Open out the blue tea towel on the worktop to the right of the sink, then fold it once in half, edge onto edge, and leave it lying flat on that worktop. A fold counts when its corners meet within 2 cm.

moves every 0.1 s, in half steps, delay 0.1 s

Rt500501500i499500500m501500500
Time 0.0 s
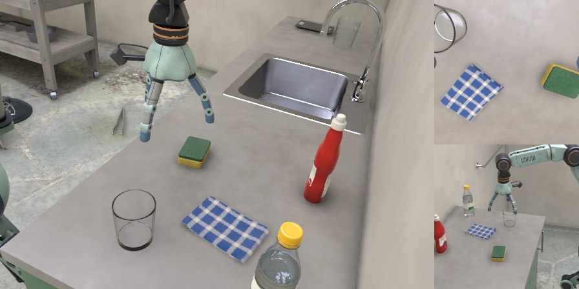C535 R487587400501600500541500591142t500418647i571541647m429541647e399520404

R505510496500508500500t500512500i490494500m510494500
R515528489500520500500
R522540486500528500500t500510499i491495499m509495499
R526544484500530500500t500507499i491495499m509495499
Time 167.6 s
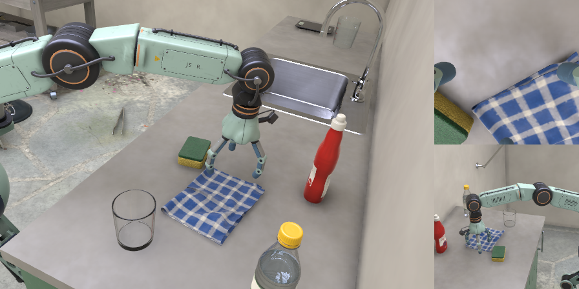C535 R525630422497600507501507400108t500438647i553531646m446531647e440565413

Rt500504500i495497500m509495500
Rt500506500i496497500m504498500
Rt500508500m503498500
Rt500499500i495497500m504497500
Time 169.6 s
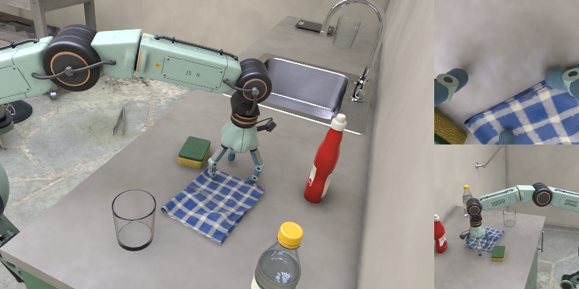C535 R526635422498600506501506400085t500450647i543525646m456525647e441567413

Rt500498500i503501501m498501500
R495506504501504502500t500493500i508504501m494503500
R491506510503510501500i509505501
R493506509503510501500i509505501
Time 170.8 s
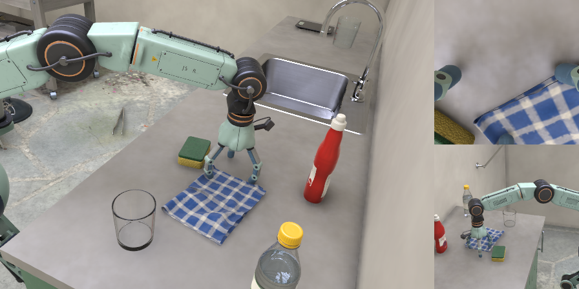C535 R525635423500600506496506400100t500443647i552530646m451528647e439562413

Ri499500501
Ri499500501
R498506501t500497500i501501501m497502500
R495506504502504504500t500494500i505503501m493505500
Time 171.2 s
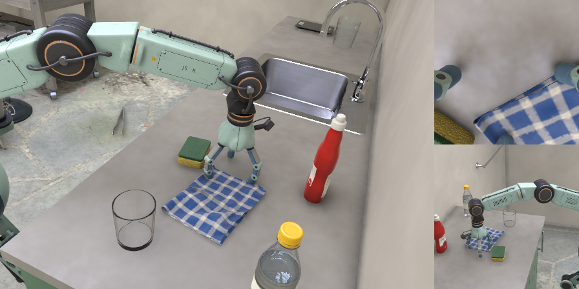C535 R525635423500600506496506400100t500443647i552530647m451528647e438562413

R493506509502508504500t500494500i505504500m492505499
R493506509
Ri502503500m499501500
R498506501503502501500m501499500
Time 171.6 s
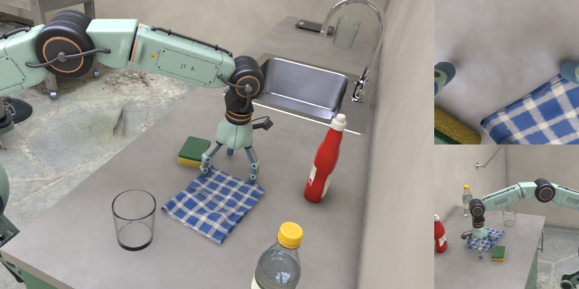C535 R524635425500600506492506400114t500437647i557533646m443533646e438560414

Ri500501500
Ri499501500
hold
R501496502i498500501m501499501
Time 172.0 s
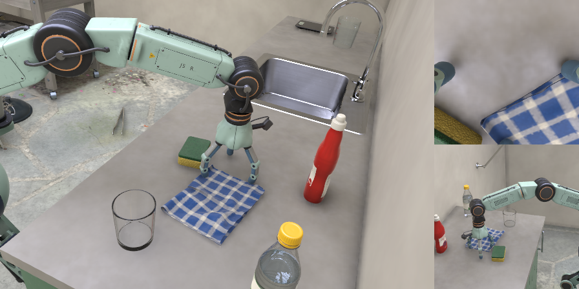C535 R524635425501600507492507401114t500436647i558533646m444532646e437559414

R502484504i497500501
R501464502501498502500i498499500
R497446497i499499500
R498456496
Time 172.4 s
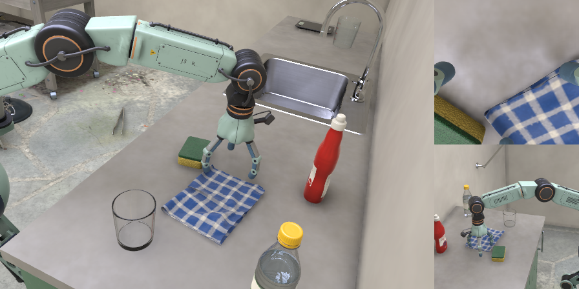C535 R524630425500600507493507401111t500436647i555533647m445531647e438560414

R499482498i500499500
hold
R500500500
R500500500500498500500t500497500i502501500m497502500
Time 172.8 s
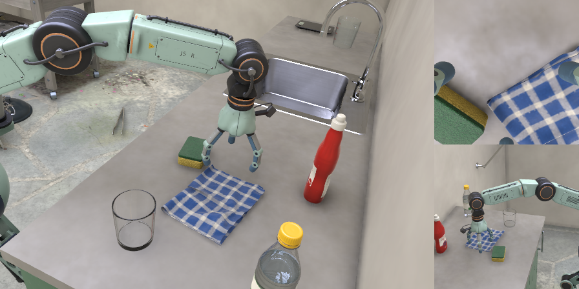C535 R523626424499600507493507401111t500436647i555532647m445531647e437559414

R498494490501490502500t500492500i507504500m492505500
R495486474502476504500t500492500
R490486452503458503500
R487494434506442504500
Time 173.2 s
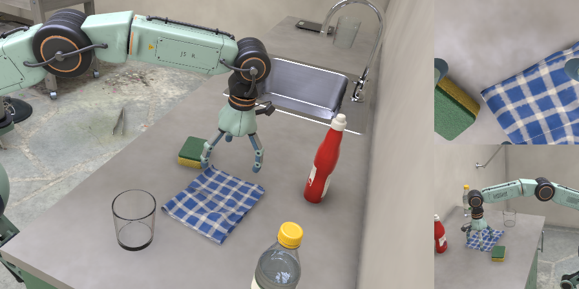C535 R523624420497600508506508400126t500429647i561535647m438536647e437559412

R487498425507434506500
R486502423509432507500
R486502423511432506500
R485500424512432503500
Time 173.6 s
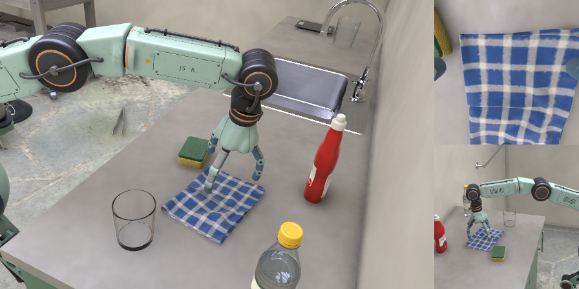C535 R519623404489599510552515416128t500428647i562536647m438536647e439563405

R488502436511442504500
R491500454508458503500
R494502466505468502500e522580484
R492502477503480503500e517582488
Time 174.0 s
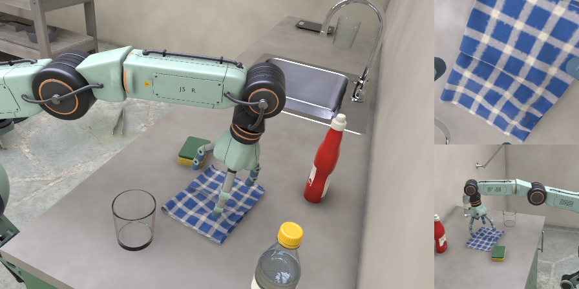C535 R516623391483598512580521444128t500428647i562536647m438536647e442573398

R495504493501492502500e509542496
R498500501e500510500
hold
Rt500501500
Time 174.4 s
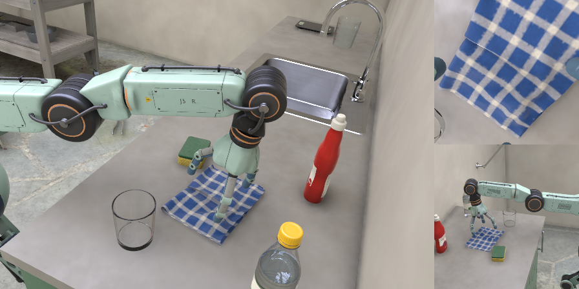C535 R515623389481598512583522450128t500428647i562536647m438536647e444584396

R503514497500502500500e499480498
R505530491e497478493
R505536491500502500500e495480493
R504538494
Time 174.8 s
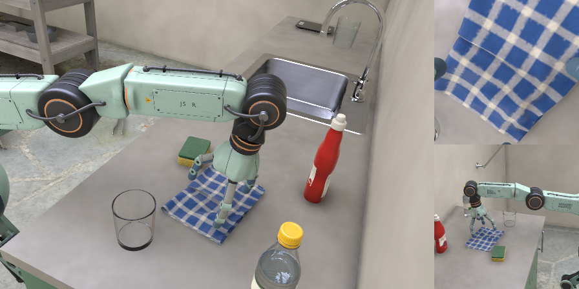C535 R516628388481597512583523449128t500428647i562536647m438536647e444581396

R503532497
R501524497
R500514500
R500506500
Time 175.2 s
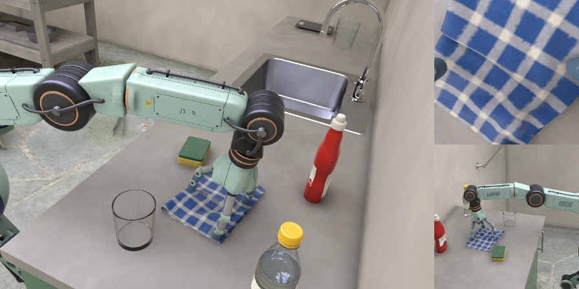C535 R516634388481597512583522448128t500429647i562536647m437536647e443578395

Rm501500500
Rm501500499
Rt500497500i502502500m498501499
R501504506t500492500i508506499m492505499
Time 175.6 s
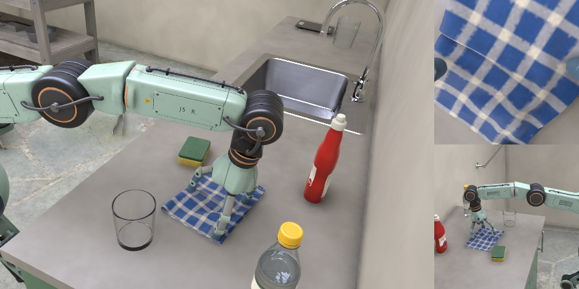C535 R516634388482598511583522448128t500428647i562535647m437536646e442576395

R501502513t500492500i509506499m491506500
R501502513i508506499m493505500
Ri505503499m496503500
hold
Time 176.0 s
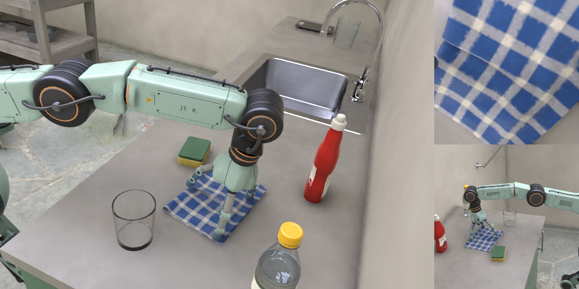C535 R517634390481598512583522448142t500420646i572542646m429541646e443576396

hold
R498490501i500499500m500500499
R499474503i499499500
R498452512500508500500i498498501m502499500
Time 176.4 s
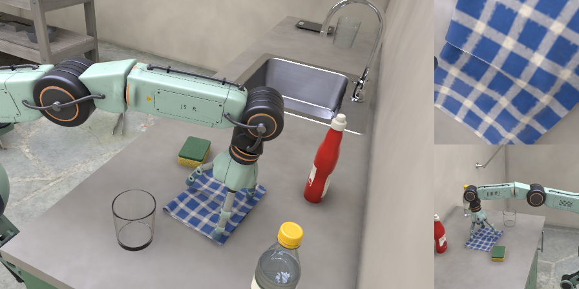C535 R517632390481598512583522448142t500420646i572542646m428542646e443576396

R497444519498512501500i498499501
R497462514498508501500i498499501m502499501
R498490505
R499498498500502500500
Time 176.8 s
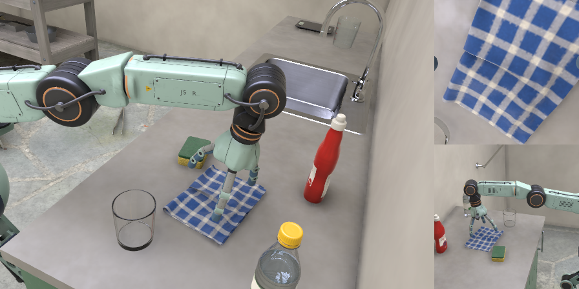C535 R516623392482598512579522443142t500420646i570540647m430541646e443577398

hold
hold
R503502507497506499500t500506500i495497500m505497500
R508502518497516499500t500512500i490494500m510494500
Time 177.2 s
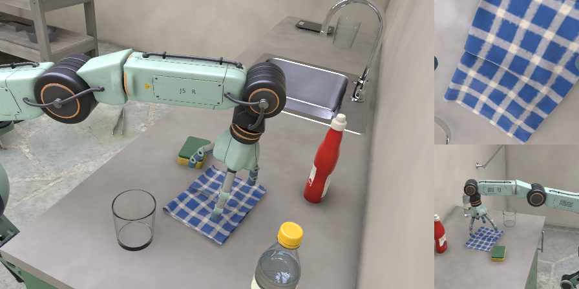C535 R516623392482598512579521442142t500420647i569540647m431540647e443575397

R516502541495534498500t500511500i491495500m509494500
R527506562489552496500t500501501i498499501m502499501
R531508572489562496500t500507502i489494502m511494502
R532510573491564495500t500499499i498499499m502499499
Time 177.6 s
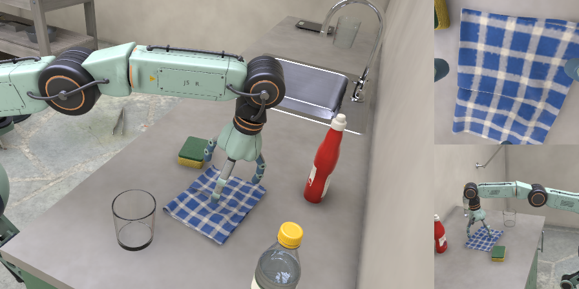C535 R521624403488599511558516420125t500429647i561535648m439535648e443573402

R533510571491564495500t500501499i500500499m500500499
R529508568493560494500t500500499i500500499m500500499
R523508560496552495500t500512501i486492501m514492501e503524532
R513504536498532496500t500504500i496497500m504497500e502516521
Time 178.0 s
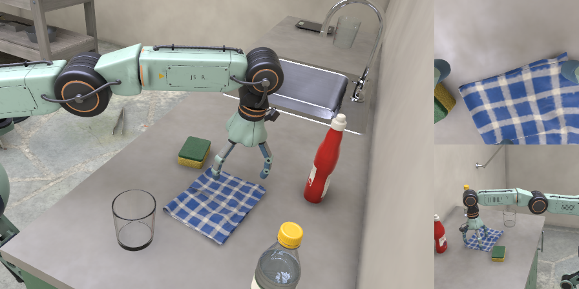C535 R528626418496599509516510402116t500433647i557533647m444533647e445579411

R505502511499512498500t500498499i504502499m495503499
hold
Ri506504499
hold
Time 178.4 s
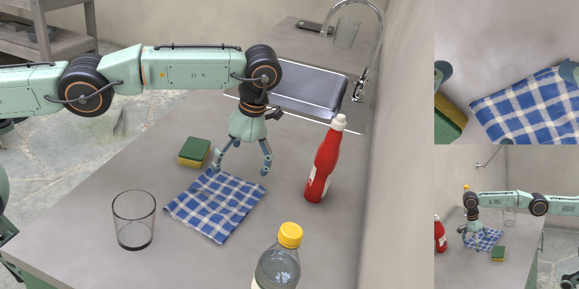C535 R529626421498600509506509401116t500434646i556532647m443533647e445581413

R502504499t500495501i505503500m496502500
R501518502500502500500t500495500m496502500e492468497
R502532504500504500500
R499532503499504498500
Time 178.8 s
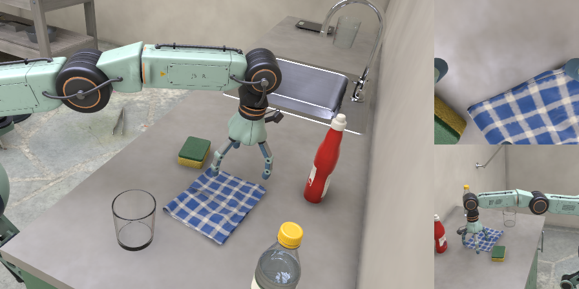C535 R529629421498600509505509401126t500429647i561536647m439535647e444578413

R499528498
R499520498
R502516499
R500508500
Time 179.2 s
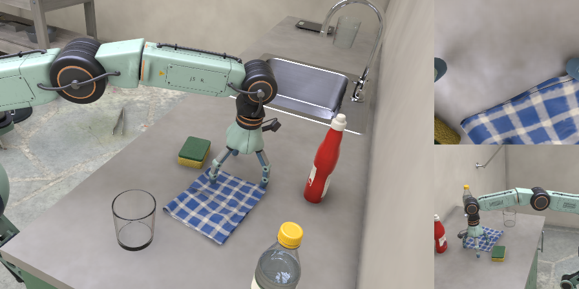C535 R529635421499600509504509400127t500428646i562536647m438536647e443573413

hold
hold
R498504505501504502500t500495500i505503499m496503499
R493504509501508502500t500494500i508504499m494503500
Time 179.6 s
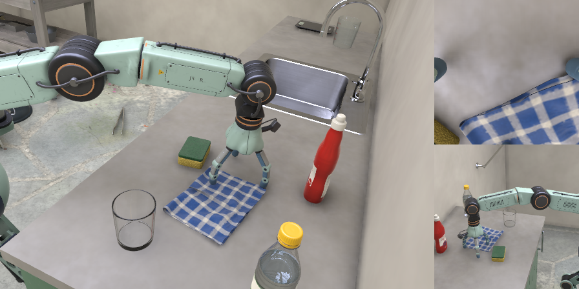C535 R529635421499600508503508400127t500428646i562536647m438536647e442571412

R494504507i508504499m495503500
hold
Ri501501500
hold
